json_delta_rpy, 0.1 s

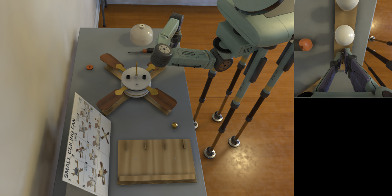R 340 -332 817, 0 0 -100, -96 28 0, 8. Base. Camera 1072 823 2042, -27 -54 -79, -92 39 5

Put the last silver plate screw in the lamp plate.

{"arm": {"position": {"x": -0.3, "y": 0.0, "z": 5.0}, "grip": 0.00}}
